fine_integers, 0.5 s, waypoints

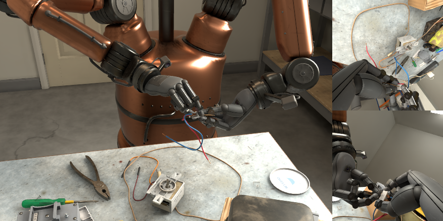R 516 -35 155, 43 55 -71, 74 24 63, 11, tips 13 23 104, 13 55 105, 6 37 58, -8 34 52. L 513 -18 146, 8 -97 21, 14 22 97, 0, tips 12 -34 105, 21 -42 106, 5 -41 104, -8 -36 48. Camera 1094 -199 519, -85 15 -51, 18 98 0
51644,-3492,15451,15036,24117,11547,1060,1334,2302,10412,1261,5546,10510,567,3699,5780,-817,3448,5160,51342,-1838,14617,13496,1638,-585,0,1170,-3421,10482,2088,-4232,10561,524,-4144,10420,-837,-3578,4771

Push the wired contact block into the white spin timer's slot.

51719,-3542,15508,15039,24110,11547,0,1359,2727,10329,1353,5155,10450,558,3697,5820,-816,3457,5162,51387,-1862,14551,13488,1619,-572,2497,1283,-2301,10412,1985,-5804,10567,522,-6030,10486,-833,-3423,5403
